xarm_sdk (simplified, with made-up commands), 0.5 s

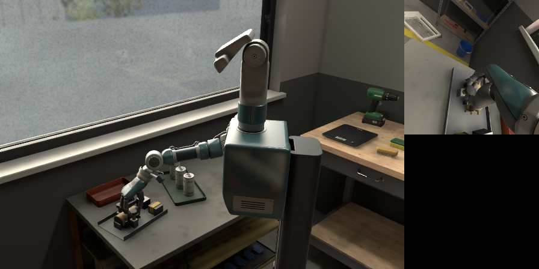R 498 -292 896, -1 -2 -100, 78 63 -2, 20, tips 15 29 124, 23 64 125, 6 65 125, -10 41 58, -21 40 52. Base. Camera 31 973 1800, 14 -91 -39, -99 -16 1
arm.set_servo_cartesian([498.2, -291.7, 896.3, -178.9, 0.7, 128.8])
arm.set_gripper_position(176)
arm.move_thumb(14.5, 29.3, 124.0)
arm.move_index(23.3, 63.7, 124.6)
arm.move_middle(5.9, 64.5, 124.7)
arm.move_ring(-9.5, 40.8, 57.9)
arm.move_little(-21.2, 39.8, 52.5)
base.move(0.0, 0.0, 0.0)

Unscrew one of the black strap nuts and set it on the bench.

arm.set_servo_cartesian([498.9, -292.9, 896.3, -179.3, -0.4, 187.9])
arm.set_gripper_position(45)
arm.move_thumb(15.3, 42.2, 120.0)
arm.move_index(22.5, 58.3, 123.1)
arm.move_middle(5.9, 58.4, 122.8)
arm.move_ring(-10.0, 41.6, 56.7)
arm.move_little(-21.1, 40.6, 51.7)
base.move(0.0, 0.1, 0.0)
